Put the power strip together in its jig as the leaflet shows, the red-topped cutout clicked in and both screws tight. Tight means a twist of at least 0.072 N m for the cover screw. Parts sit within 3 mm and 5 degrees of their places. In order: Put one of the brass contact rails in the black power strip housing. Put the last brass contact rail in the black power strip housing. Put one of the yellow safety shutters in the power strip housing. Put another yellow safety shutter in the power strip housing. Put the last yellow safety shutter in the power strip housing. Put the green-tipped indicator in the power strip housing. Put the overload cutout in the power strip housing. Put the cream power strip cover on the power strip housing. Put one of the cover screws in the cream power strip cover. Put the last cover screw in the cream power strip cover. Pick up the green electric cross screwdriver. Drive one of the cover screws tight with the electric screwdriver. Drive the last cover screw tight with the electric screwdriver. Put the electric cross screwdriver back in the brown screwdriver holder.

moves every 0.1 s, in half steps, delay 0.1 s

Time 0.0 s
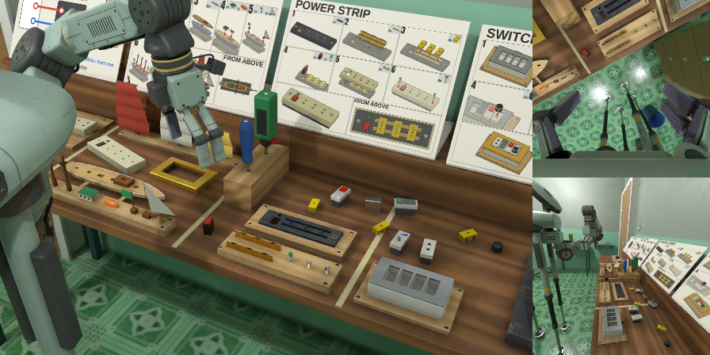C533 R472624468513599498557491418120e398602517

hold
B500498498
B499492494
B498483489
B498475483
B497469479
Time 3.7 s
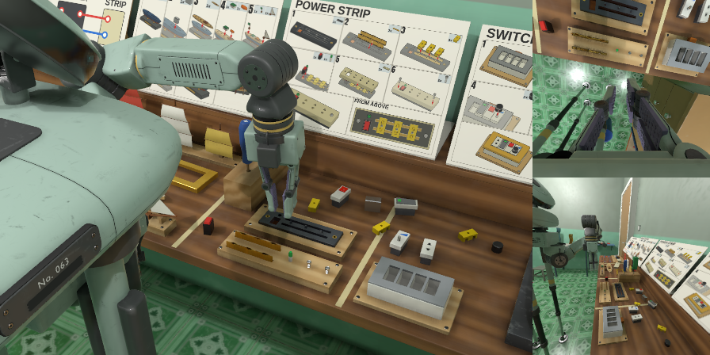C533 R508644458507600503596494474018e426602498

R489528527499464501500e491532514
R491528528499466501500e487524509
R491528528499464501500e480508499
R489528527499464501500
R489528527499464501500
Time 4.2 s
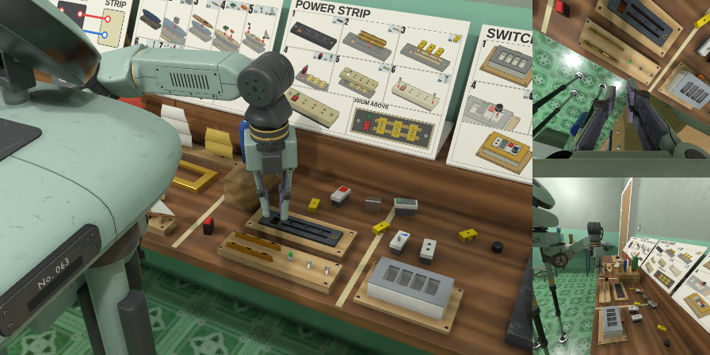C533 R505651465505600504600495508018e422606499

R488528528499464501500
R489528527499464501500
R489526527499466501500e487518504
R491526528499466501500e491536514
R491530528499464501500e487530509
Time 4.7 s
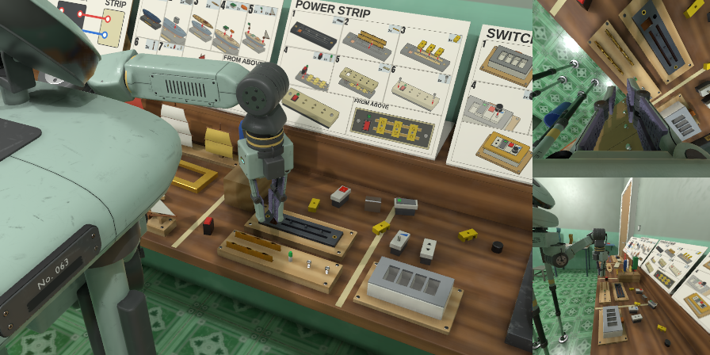C533 R503659472502600503592497540018e416607498

R489528527500464500500
R489528527500464500500
R489528527499464501500
R491528528497464500500
R489526527497464500500
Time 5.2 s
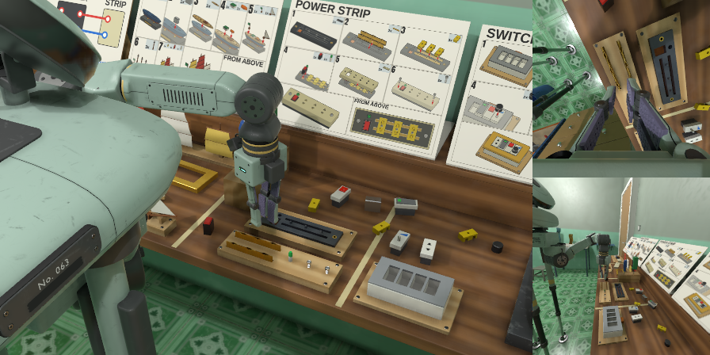C533 R499667480500600501571499571018e411611497

R489526527499466499500
R491526525500470500500
R494520520499474501500e490508501
R494514514500480500500
R495510510500488500500
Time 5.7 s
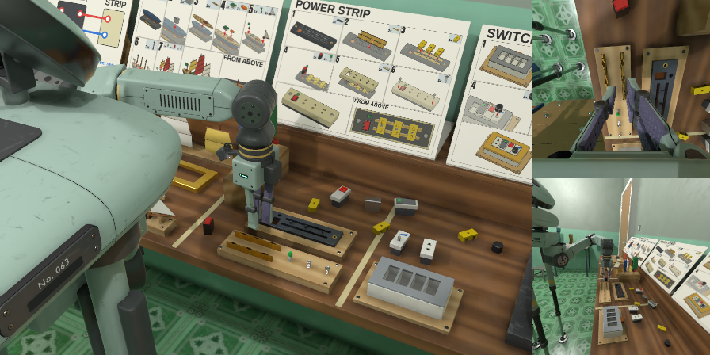C533 R497673486500600500550500587018e407612497

R498504504500494500500
hold
hold
hold
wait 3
R500516500
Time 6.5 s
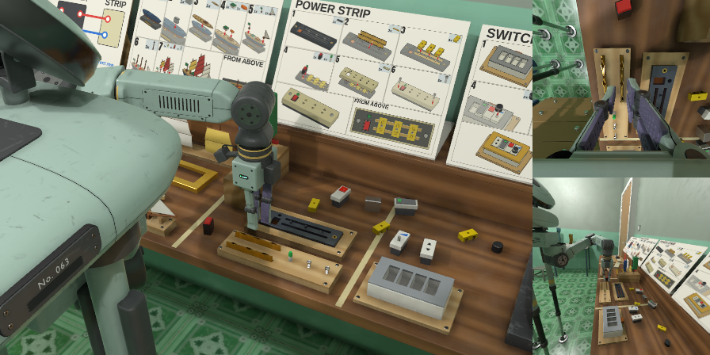C533 R497674487500600500547500588018e407612496

R501532501
R501538501
R500538500500498500500
R499532499
R500526500
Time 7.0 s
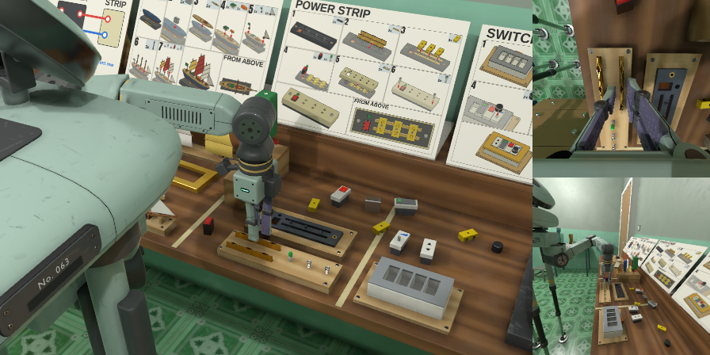C533 R497682487500600500547500588018e408614498

hold
R500504500
hold
R500500500499500499482
hold
R500500500500500500500
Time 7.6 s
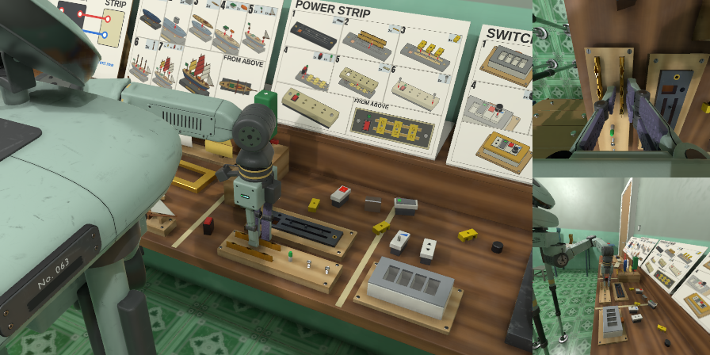C533 R497685487500600500547500588016e408616498

hold
hold
hold
hold
hold
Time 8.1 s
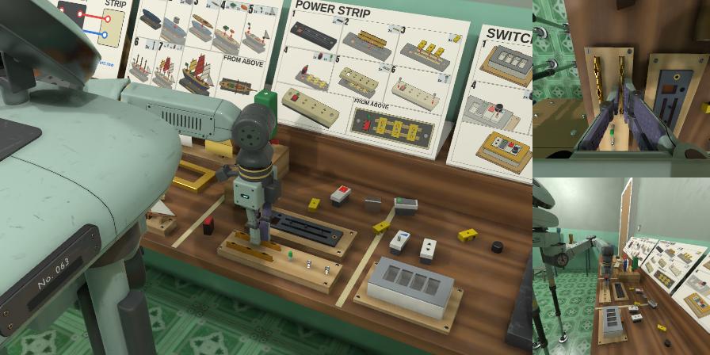C533 R497685487500600500547500588005e408616498

hold
hold
R500482500
R504466502
R527458511
R553460519
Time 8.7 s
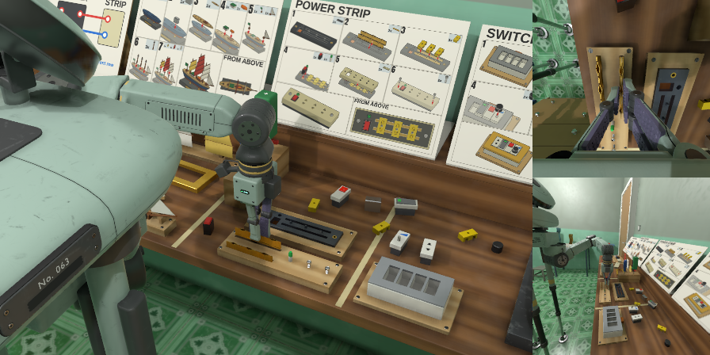C533 R498680487500600500547500588005e409613498

R578476528e576494522
R589496534e587506525
R580516529
R563524523
R536526512
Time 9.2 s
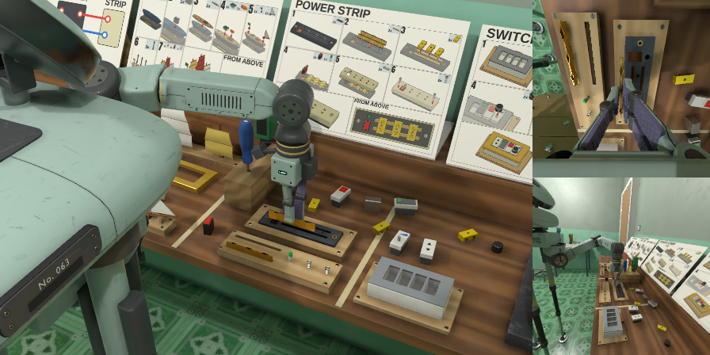C533 R518678495499600499547501588005e430614503

R514524506
R503514503
hold
hold
hold
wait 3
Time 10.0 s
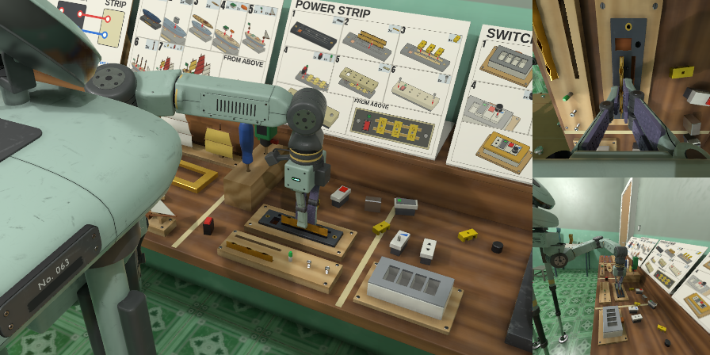C533 R521682496500600500547500588005e431616504

R501508499
R501516499
R500518500
R500516500
R500510500
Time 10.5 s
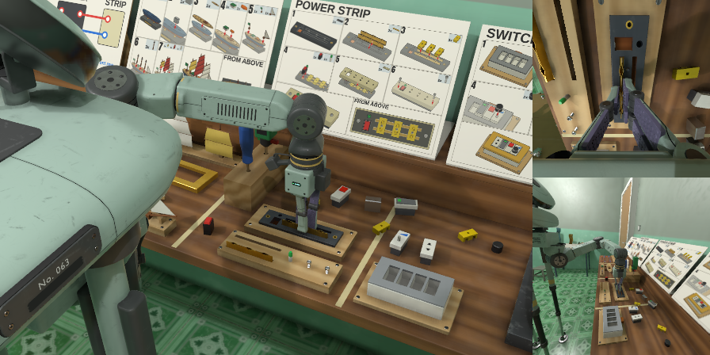C533 R521685496500600500547500588005e431617505

hold
hold
R500502500500500500510
R499502499500500500506
hold
hold
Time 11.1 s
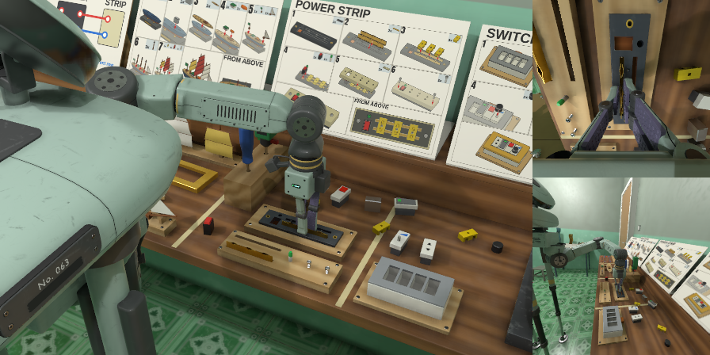C533 R521686496500600500547500588010e431617505

hold
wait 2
R499482501
R492464497
R467456482
R440460463
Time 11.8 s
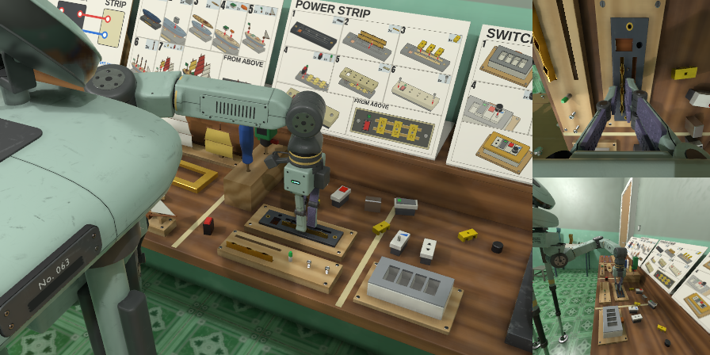C533 R521682496500600500547500588012e430615504

R419476452e424488481
R413492448500500500506
R417504452
R431510458
R450512470
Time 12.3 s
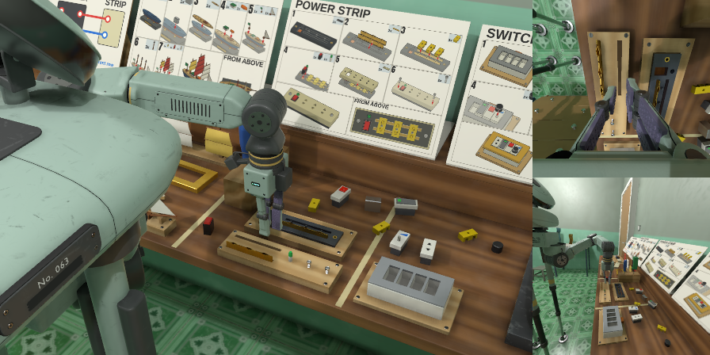C533 R501677484501600501547499588018e411612498

R468512481
R485506492
R496502498
R500500500
hold
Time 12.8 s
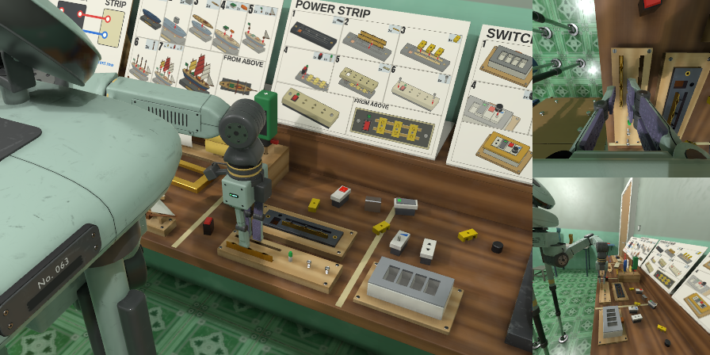C533 R493679479501600500547500588018e403612495

hold
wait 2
R500514500
R500526500
R500528500
R500522500
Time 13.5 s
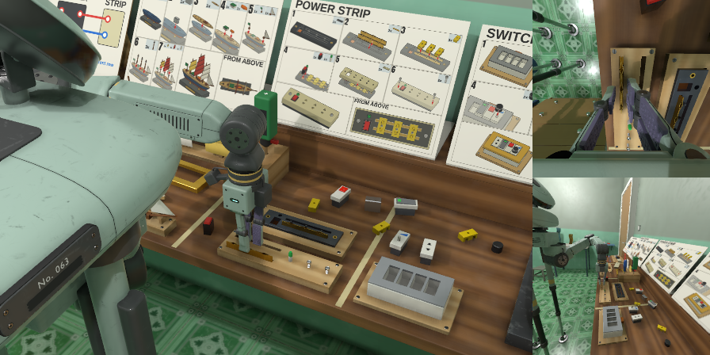C533 R493682479500600500547500588018e404613496

R499514499
Re500510503
R500500500
R501500501500500500482
hold
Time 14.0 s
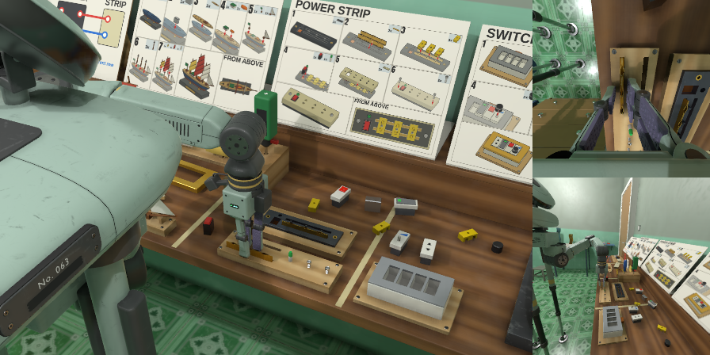C533 R493684479501600500547500588018e404615496

R500500500
hold
hold
hold
hold
